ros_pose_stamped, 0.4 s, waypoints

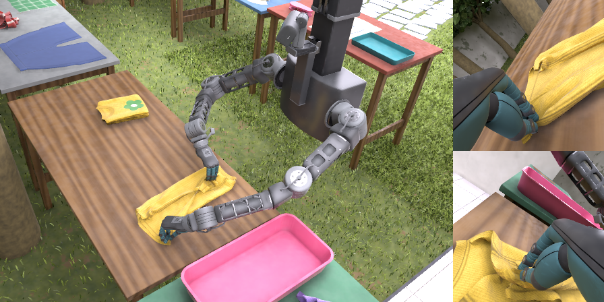R 463 -62 50, 0 18 -98, 3 98 18, 0, tips 16 42 123, 22 52 126, 3 48 126, -13 47 122. L 761 112 17, 19 -13 -97, -60 77 -23, 0, tips 14 -38 124, 22 -50 126, 6 -47 124, -13 -47 122. Base. Camera 1225 1095 1335, -45 -63 -63, -84 54 6
right_pose: {position: {x: 0.4630, y: -0.0625, z: 0.0503}, orientation: {x: 0.016, y: 0.996, z: 0.088, w: 0.001}}
right_gripper: {position: 0.0000}
right_thumb: {thumb_x: 0.0157, thumb_y: 0.0419, thumb_z: 0.1234}
right_index: {index_x: 0.0219, index_y: 0.0520, index_z: 0.1262}
right_middle: {middle_x: 0.0027, middle_y: 0.0482, middle_z: 0.1258}
right_ring: {ring_x: -0.0127, ring_y: 0.0468, ring_z: 0.1219}
left_pose: {position: {x: 0.7613, y: 0.1122, z: 0.0173}, orientation: {x: -0.326, y: 0.938, z: -0.096, w: 0.069}}
left_gripper: {position: 0.0000}
left_thumb: {thumb_x: 0.0144, thumb_y: -0.0379, thumb_z: 0.1244}
left_index: {index_x: 0.0220, index_y: -0.0501, index_z: 0.1256}
left_middle: {middle_x: 0.0056, middle_y: -0.0470, middle_z: 0.1244}
left_ring: {ring_x: -0.0128, ring_y: -0.0468, ring_z: 0.1219}
base: {forward: 0.0000, left: 0.0000, turn_left: 0.000}

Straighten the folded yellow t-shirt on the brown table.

right_pose: {position: {x: 0.4626, y: -0.0628, z: 0.0504}, orientation: {x: 0.016, y: 0.996, z: 0.088, w: 0.001}}
right_gripper: {position: 0.0002}
right_thumb: {thumb_x: 0.0212, thumb_y: 0.0800, thumb_z: 0.0999}
right_index: {index_x: 0.0180, index_y: 0.0249, index_z: 0.1120}
right_middle: {middle_x: 0.0057, middle_y: 0.0350, middle_z: 0.1182}
right_ring: {ring_x: -0.0126, ring_y: 0.0464, ring_z: 0.1216}
left_pose: {position: {x: 0.7623, y: 0.1079, z: 0.0204}, orientation: {x: -0.325, y: 0.938, z: -0.094, w: 0.075}}
left_thumb: {thumb_x: 0.0213, thumb_y: -0.0802, thumb_z: 0.0991}
left_index: {index_x: 0.0173, index_y: -0.0227, index_z: 0.1100}
left_middle: {middle_x: 0.0048, middle_y: -0.0359, middle_z: 0.1177}
left_ring: {ring_x: -0.0128, ring_y: -0.0467, ring_z: 0.1219}
base: {forward: -0.0001, left: 0.0000, turn_left: 0.000}
